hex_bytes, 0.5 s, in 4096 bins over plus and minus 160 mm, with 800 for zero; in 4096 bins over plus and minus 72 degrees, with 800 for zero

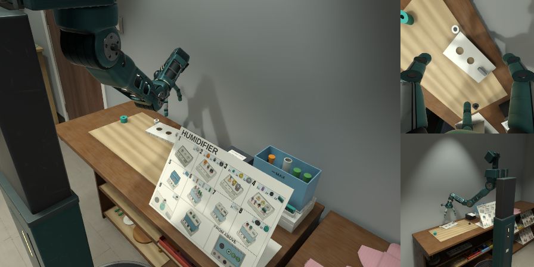R -133 576 1187, 0 100 9, 93 4 -36, 148, tips 0 -84 153, 72 41 153, -72 42 153. Base. Camera 752, 3 52 85, 100 -5 0

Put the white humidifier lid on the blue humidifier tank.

7B98FC84D7DA7D8B67000800800800800800800800800800800800800
